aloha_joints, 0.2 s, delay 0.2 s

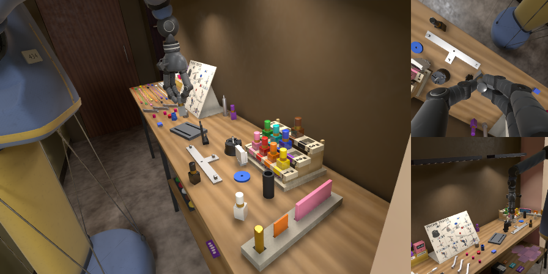R joints 111 22 -111 120 -69 12 52, 612 -7 1055, -1 0 -100, -71 71 1, 8, tips 0 -15 175, 15 16 177, -15 15 177. Torso joints 764. Base. Camera 638 -932 1323, 5 89 -45, 98 -12 -13
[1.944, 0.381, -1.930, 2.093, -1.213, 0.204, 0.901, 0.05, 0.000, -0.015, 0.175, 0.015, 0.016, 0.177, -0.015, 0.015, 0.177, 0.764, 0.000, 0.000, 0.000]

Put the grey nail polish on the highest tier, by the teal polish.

[1.961, 0.441, -2.016, 1.878, -1.208, 0.273, 0.530, 0.00, 0.000, 0.007, 0.164, 0.015, -0.002, 0.169, -0.015, -0.003, 0.170, 0.763, 0.000, 0.000, 0.000]
